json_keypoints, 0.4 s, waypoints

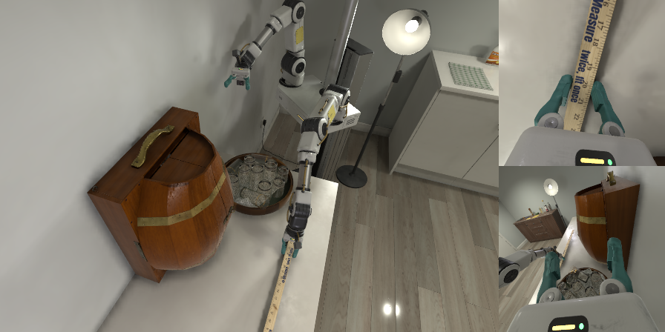R 494 64 462, 58 81 -11, 81 -58 0, 72. L 508 602 25, 29 29 -91, 71 -71 0, 27. Camera 908 997 1035, -33 -62 -71, -90 43 3
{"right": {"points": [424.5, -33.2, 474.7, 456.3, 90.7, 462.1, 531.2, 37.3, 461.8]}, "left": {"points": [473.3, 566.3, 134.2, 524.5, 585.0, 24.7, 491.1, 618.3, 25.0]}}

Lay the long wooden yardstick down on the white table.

{"right": {"points": [424.4, -33.2, 474.1, 456.2, 90.7, 461.7, 531.1, 37.3, 461.4]}, "left": {"points": [473.2, 566.9, 127.6, 514.9, 595.3, 18.2, 500.7, 609.4, 18.3]}}
